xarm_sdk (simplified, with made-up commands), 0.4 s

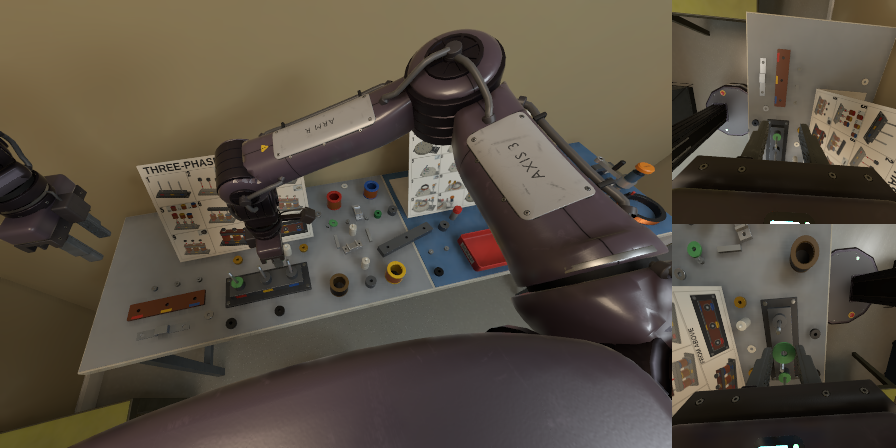R 432 56 174, 0 0 -100, -100 0 0, 31. L 456 358 313, 0 -1 -100, 100 -1 0, 41. Base. Camera 127 -12 710, 55 -14 -82, -24 -97 0
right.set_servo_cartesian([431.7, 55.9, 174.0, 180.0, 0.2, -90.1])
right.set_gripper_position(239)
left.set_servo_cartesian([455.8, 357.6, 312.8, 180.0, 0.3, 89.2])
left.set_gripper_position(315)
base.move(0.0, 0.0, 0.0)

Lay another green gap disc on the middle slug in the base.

right.set_servo_cartesian([431.7, 55.4, 174.0, 180.0, 0.2, -90.1])
right.set_gripper_position(185)
left.set_servo_cartesian([455.8, 357.0, 312.9, 180.0, 0.2, 89.1])
base.move(5.6, 55.3, 0.0)
